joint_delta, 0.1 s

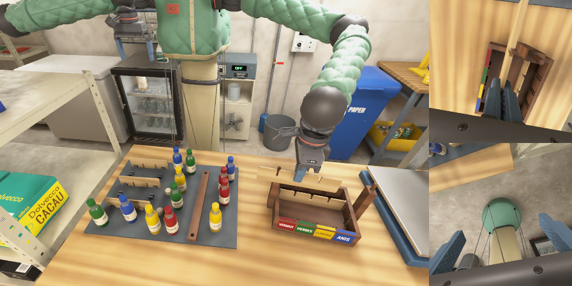R joints 79 44 -75 140 -90 101 -85, 488 -95 398, 0 0 -100, 0 -100 0, 110. L joints 71 57 -77 82 80 -84 -70, 860 511 221, 0 -1 -100, -100 6 0, 3. Torso joints 919. Base. Camera 1276 360 643, -77 -14 -62, -18 98 -1

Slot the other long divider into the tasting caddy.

R500501500500501500499500 L492524502482502509456497 B500500500
